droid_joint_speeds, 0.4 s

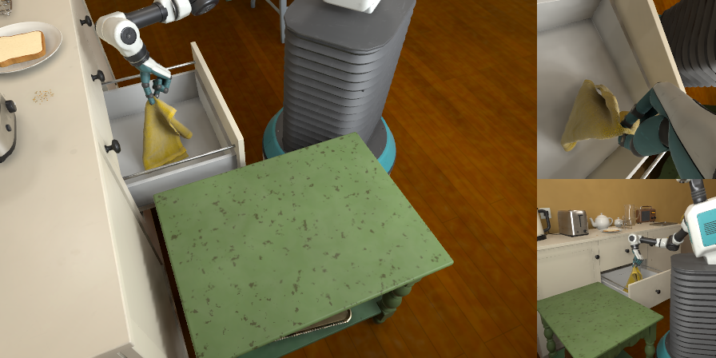R joints 36 48 73 -123 111 4, 475 -426 601, 41 7 -91, -87 31 -37, 0, tips 9 35 125, 17 48 125, 6 45 63, -10 43 56, -22 42 51. Torso joints 126. Camera 1096 311 1383, -53 -29 -80, -48 88 0

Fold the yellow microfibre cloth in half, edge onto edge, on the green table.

[0.21, -0.11, 0.04, 0.09, 0.05, 0.32, 1.00, 0.000, 0.000, 0.000, 0.000, 0.000, 0.000, 0.000, 0.000, 0.000, 0.000, 0.000, 0.000, 0.000, 0.000, 0.000, 0.000]
